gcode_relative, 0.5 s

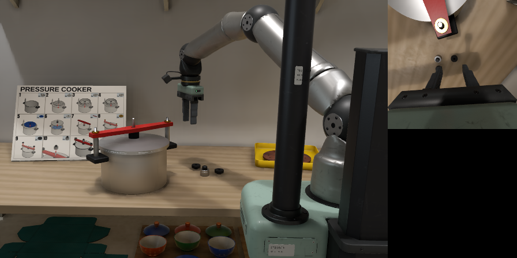R 615 350 188, 0 0 -100, 88 48 0, 46. Base. Camera -830 323 498, 97 1 -23, 1 -100 2

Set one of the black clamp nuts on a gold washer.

G91 G1 X18.9 Y-23.4 Z-106.0 A-0.1 B-0.2 C10.2 S45.6
